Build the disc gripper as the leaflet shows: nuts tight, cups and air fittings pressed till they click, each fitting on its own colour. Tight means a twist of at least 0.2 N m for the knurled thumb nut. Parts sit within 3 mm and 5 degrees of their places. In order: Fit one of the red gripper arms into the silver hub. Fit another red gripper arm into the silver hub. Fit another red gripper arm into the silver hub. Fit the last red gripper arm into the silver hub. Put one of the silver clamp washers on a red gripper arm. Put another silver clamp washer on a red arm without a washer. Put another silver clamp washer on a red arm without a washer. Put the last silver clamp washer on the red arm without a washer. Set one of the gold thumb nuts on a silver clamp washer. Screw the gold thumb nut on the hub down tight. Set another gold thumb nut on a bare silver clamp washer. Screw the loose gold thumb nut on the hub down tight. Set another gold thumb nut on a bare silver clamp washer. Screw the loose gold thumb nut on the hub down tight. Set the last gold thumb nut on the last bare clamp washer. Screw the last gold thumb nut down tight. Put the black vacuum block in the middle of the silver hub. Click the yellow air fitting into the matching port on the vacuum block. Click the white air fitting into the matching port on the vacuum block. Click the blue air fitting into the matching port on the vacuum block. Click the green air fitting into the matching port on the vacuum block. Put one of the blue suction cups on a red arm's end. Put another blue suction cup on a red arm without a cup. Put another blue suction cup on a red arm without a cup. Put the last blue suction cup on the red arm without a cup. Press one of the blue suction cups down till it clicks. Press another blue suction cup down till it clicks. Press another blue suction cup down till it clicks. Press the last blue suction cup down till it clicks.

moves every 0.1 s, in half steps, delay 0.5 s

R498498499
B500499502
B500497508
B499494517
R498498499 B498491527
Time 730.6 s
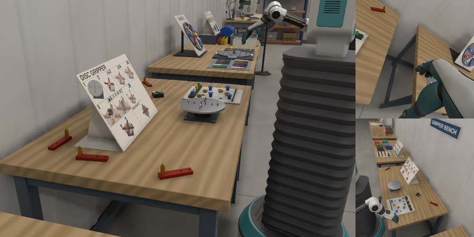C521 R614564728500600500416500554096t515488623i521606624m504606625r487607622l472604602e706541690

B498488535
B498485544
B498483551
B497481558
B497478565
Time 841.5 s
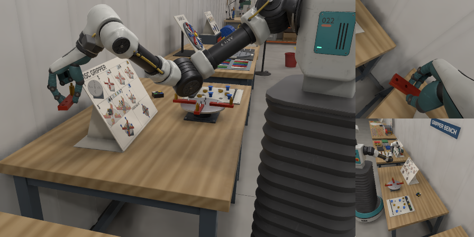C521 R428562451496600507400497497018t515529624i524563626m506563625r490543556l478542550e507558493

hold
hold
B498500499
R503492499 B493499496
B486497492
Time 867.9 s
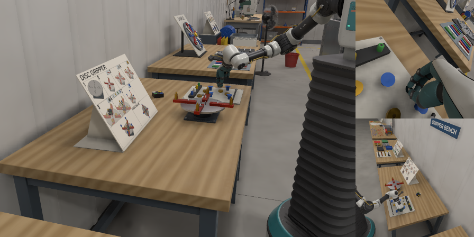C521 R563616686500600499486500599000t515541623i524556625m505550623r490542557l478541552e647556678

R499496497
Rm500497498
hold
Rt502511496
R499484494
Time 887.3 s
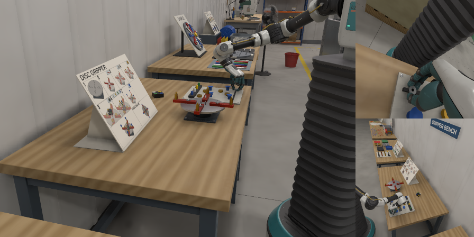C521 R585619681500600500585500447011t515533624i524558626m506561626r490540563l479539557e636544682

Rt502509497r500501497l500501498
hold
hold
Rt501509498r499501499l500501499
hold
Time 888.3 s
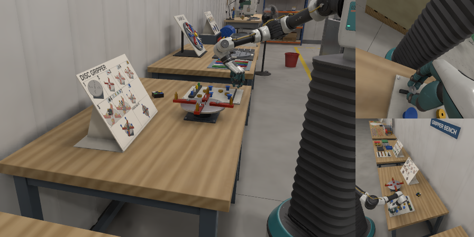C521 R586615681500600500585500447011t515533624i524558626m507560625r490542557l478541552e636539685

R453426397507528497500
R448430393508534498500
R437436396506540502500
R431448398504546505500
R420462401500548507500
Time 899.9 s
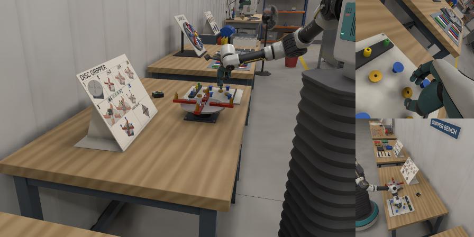C521 R562613672500600500504500600037t515521625i524572626m507573625r490540566l479539560e634549613

R501518498500500500500
R501514498
R499508497
hold
hold
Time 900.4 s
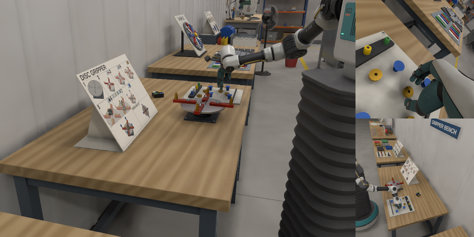C521 R562616672500600500504500600037t515521625i524572626m507573625r490540566l479539560e634551611

R501496498
hold
hold
R501496498t500506500i500493500m500495500
R503496499500498500500
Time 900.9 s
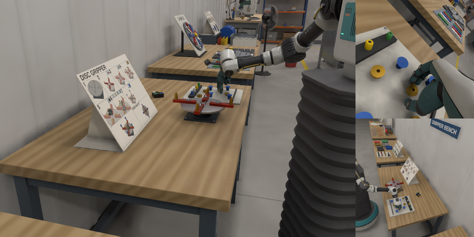C521 R562620672500600500504500600037t515521625i524572626m507573625r490540566l479539560e632554609

Rt500505500i500493500m500495500
R501494498500500500500t500505500i500493500m500495500
Rt500505500i500493500m500495500
Rt500501500i500497500m500494500
Rm500494500
Rt500503500i499496499m500499500
R501494498t501509498i499494498m500499499
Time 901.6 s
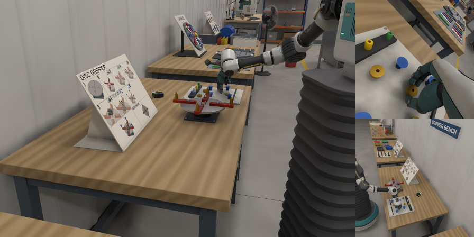C521 R562620672500600500503500600025t515526625i524565626m507568625r490540566l479539560e633554609

R501488498t501513497i499492498m499498498r500500497l500500497
R501480498i499493498l501500497
R501474498m500497498r500500497
R501470498i498492498r500500497l501501498
R501470498l500500498
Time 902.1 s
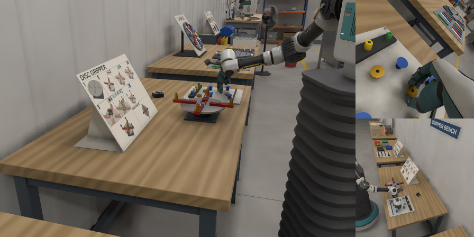C521 R562619672500600500504500600021t515526625i524562626m507562626r490540566l479539560e633554609

R501478496r500500497l500500498
Rr500500497l500500498
Rl500501498
Rr500501498l500501498
hold
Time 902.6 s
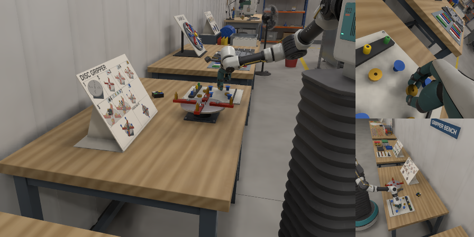C521 R562615672500600500504500600019t514528625i524562627m506562625r490540562l479540556e634551611

R497482493498498499500
R493458486497494498500t502511497r500501499l500501499
R481442461489484495500
R465446426479470488500t502512497i498491497m500496499r499501499l500501499
R453452397471456483500t502513497i498490497r499501499
R456458386467450481500
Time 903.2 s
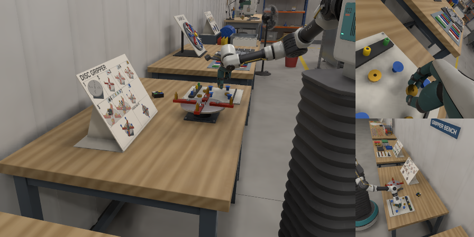C521 R562614672500600500504500600019t514528625i524562627m507562625r490540558l479541552e635549613

R463462386467444481500r500502499
R472466390469442482500
R480468397471440486500
R485470403473440487500
R489472408473438489500
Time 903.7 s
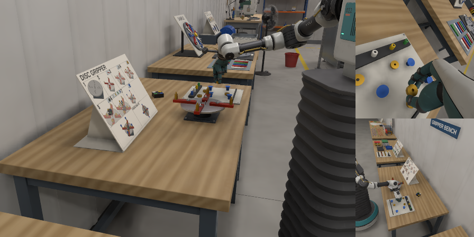C521 R555603656510599486482515597018t514528625i524562627m507562625r490542556l478542551e635540618

R491476410475436491500
R492478418477436494500
R492480422478438497500t503512497i499491497
R493482428478438500500t503513497i499490497m499496499
R491486431479436503500t503512497i498491497m499497499
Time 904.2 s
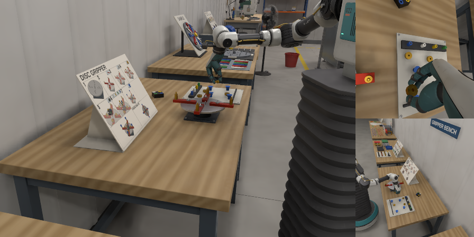C521 R551595631534590475443541571018t514528625i524562627m507562625r490543556l478542551e631539618

R487488433479436506500
R485490437480438508500t502513497m500497499
R482492437481438511500i498490497
R480496441483438515500
R475498437482438519500m500496499
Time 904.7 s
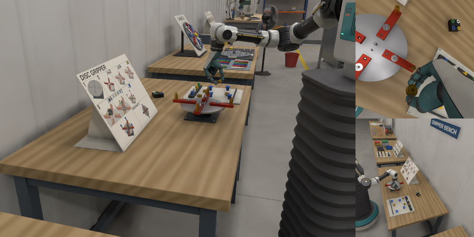C521 R550591612550585482418553523018t515528625i525561626m506562625r490543556l478542551e627543615

R471498440483440522500
R467500437482440524500
R465502438482442527500
R458504433483442529500
R455504431483444532500
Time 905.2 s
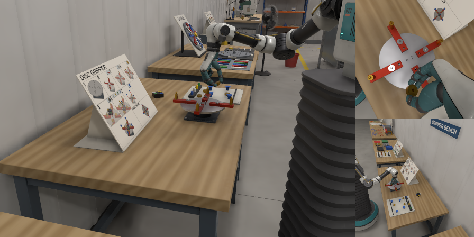C521 R546590597548587495416545470018t514528625i524562626m506562625r490543556l478542551e621550609

R451506429484446535500
R449510425484448538500
R458520436489460531500
R477538463492478519500
R493540486497492508500
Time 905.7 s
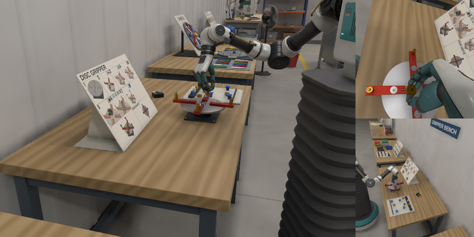C521 R536591582529596501436520426017t514528625i524562627m506560625r490543556l478542551e613559599

R502524497
hold
hold
hold
R499494497499500502500
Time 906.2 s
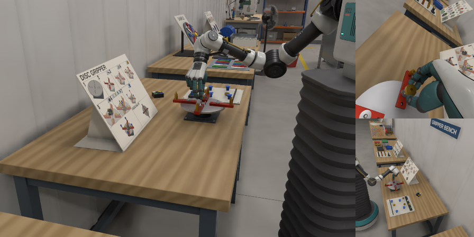C521 R525598568506600496462499408017t514528625i524562627m506560625r490543556l478542551e606565586

R497492498498498503500
R497492498
hold
hold
hold
R501502498
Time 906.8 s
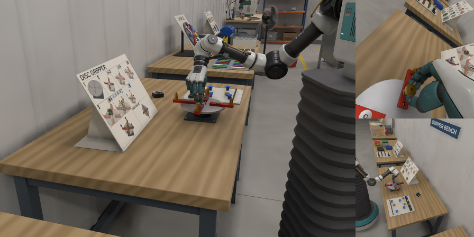C521 R525599568505600496462499408017t514528625i524562627m506560625r490543556l478542551e607566585

R501506498500502500500
R501508498
R504506498
R504506498
R502504497
R501504498
